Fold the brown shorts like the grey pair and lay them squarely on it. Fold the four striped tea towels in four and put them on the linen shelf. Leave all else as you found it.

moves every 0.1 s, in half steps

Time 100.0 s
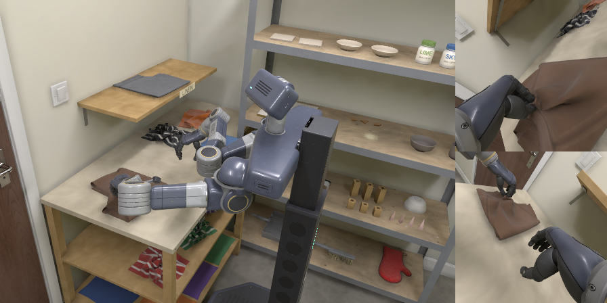C530 R472726617491600500401491494050t515514625i521579626m504579625r487580622l473582610e498686548 L412746570482594529550535421000t511459624i521450625m502446627r487450622l471448610e449670466

Lt504522501i500476501m501479499r499473501l500473500
Lt505527501i499472500m501481499r501474500
Lt503526500i499476498m501486498r501485499
Lt501511499i499490499m501492499r501494499l501493499
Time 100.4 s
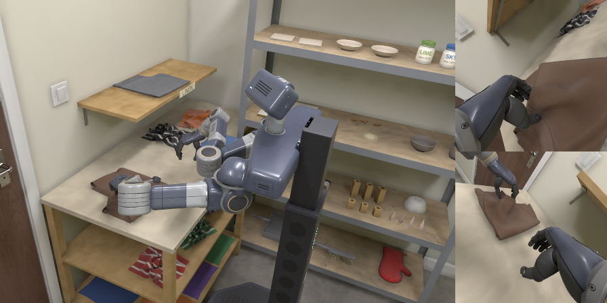C530 R472726617491600500401491494050t515514625i521579626m504579625r487580622l473582610e498686548 L412746570482594529550535421045t515484624i521423625m504426625r487423622l472424609e449670466

Lt500502500i500498500m501496500
hold
hold
Lt500499500
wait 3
Le500518494
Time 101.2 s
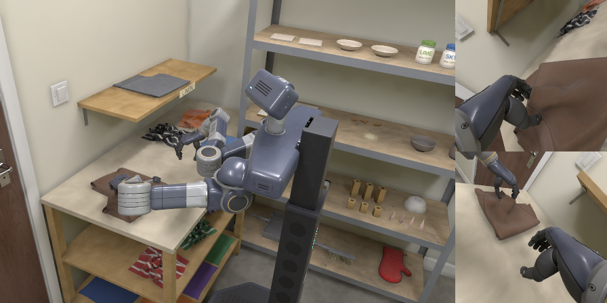C530 R472726617491600500401491494050t515514625i521579626m504579625r487580622l473582610e498686548 L412746570482594529550535421046t515484625i521423625m504423625r487423622l472421609e449670466

Le502532485
Le504542484
Le505544486
Le507548486
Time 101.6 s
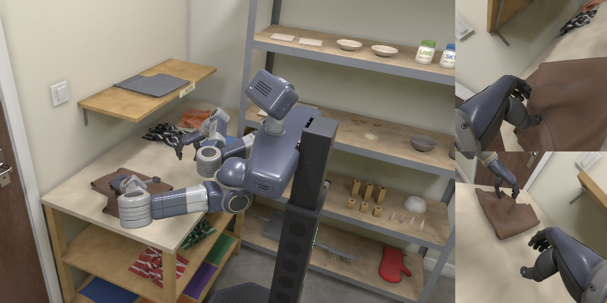C530 R472726617491600500401491494050t515514625i521579626m504579625r487580622l473582610e498687548 L412746569482594529550534421046t515484625i521423625m504423625r487423622l472421609e450678462

Le510552483
Le512562489
Le514564490
Le518568491
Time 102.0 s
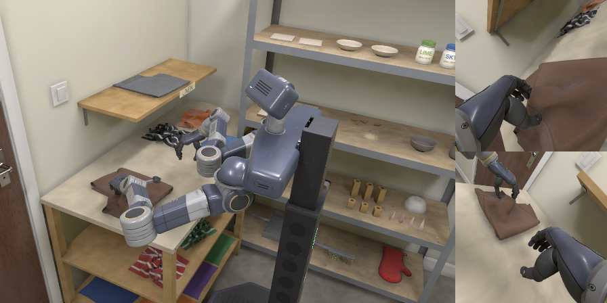C530 R472726617491600500401491494050t515514625i521579626m504579625r487580622l473582610e498686548 L412746569482594529551534421046t515484625i521423625m504423625r487423622l472421609e453691459

Le522576498
Le526582504
Le530582511
Le533580516
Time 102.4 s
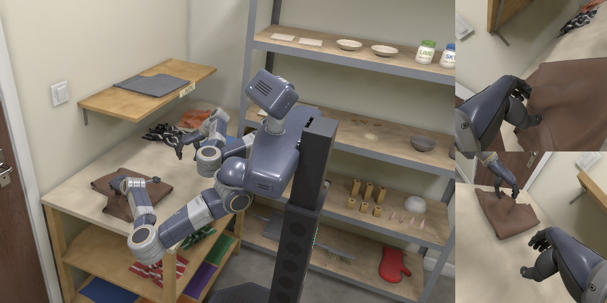C530 R472726617491600500401491494050t515514625i521579626m504579625r487580622l473582610e498686548 L412746569482594529550535421046t515484625i521423625m504423625r487423622l472421609e459709459

Lt500501500i500499500r500499500l500499500e535578524
L502492499t500507500i500493500m500493500r500492500l501495500e522550519
L499478498500504500500e500506506
L495464495500510500500
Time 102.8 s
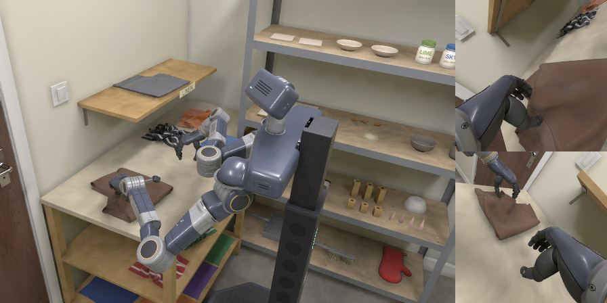C530 R472726617491600500401491494050t515514625i521579626m504579625r487580622l473582610e498686548 L412744569482594530549534420055t515488625i521418626m504418626r487417622l473417609e463719462

L489454488500514500500l500497500
L485452481500518500500l500497500
L481456474500524500500
L477462467500526500500l500499500
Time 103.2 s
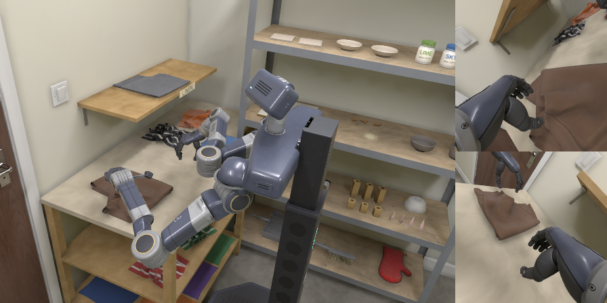C530 R472726617491600500401491494050t515514625i521579626m504579625r487580622l473582610e498686548 L408734565487594532538534414060t515490625i521416625m504416625r487415622l473413609e460711459

L475466459501526502500
L477474460501524502500
L483482467500518500500
L491490480500510500500
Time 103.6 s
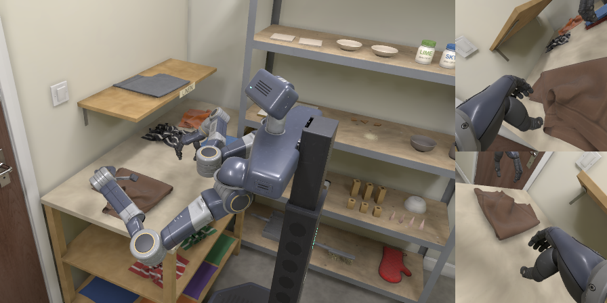C530 R472726617491600500401491494050t515514625i521579626m504579625r487580622l473582610e498686548 L403729557492594534522535409060t515491624i521416625m504416625r487415622l473413609e459709459

L498496492500504500500
L502498499
hold
hold
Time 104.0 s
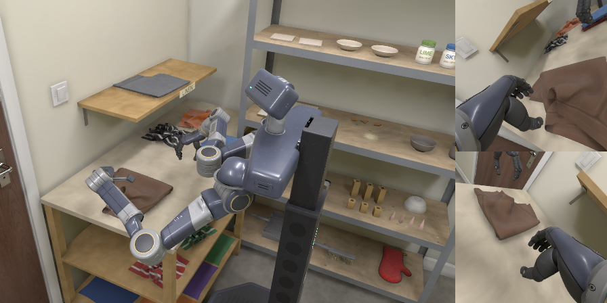C530 R472726617491600500401491494050t515514625i521579626m504579625r487580622l473582610e498686548 L402728556493594534520535409060t515491624i521416625m504416625r487415622l473413609e459709459

B499497504
B497491515
B494483530
B491474543
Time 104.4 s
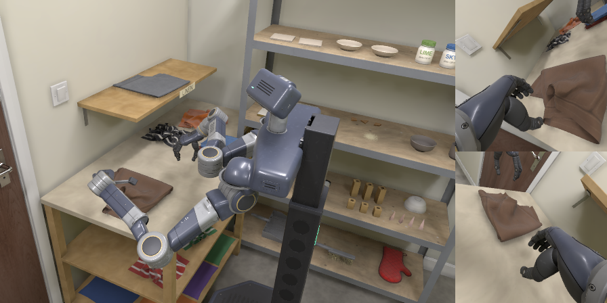C530 R470726615492600499401492488050t515514625i521579626m504579625r487580622l473582610e500686548 L404728550491594534526535410060t515491624i521416625m504416625r487415622l473413609e465709457

B488467554
B487462563
B487459569
B487458571
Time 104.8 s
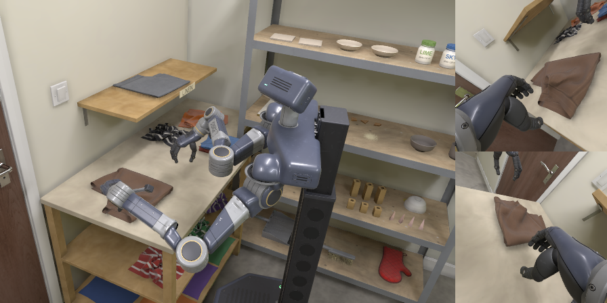C530 R467725610491600498405491469050t515514625i521579626m504579625r487580622l473582610e509686550 L416728533484594531544535417060t515491624i521416625m504416625r487415622l473413609e492709454

B486459570
B487461566
B489465559
B491471549
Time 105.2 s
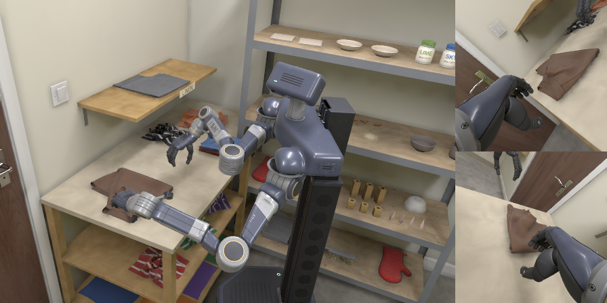C530 R465725604492600496413491451050t515514625i521579626m504579625r487580622l473582610e518686554 L429728519478594527559535427060t515491624i521416625m504416625r487415622l473413609e520709456

B492479536
B495488522
B498496509
hold
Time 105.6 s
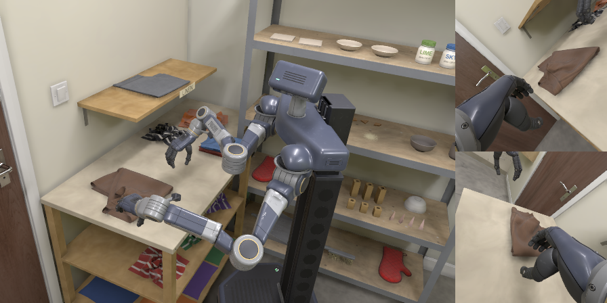C530 R464726602493600496416491446050t515514625i521579626m504579625r487580622l473582610e521686555 L434728515477594526563535431060t515491624i521416625m504416625r487415622l473413609e531709459

hold
hold
hold
hold
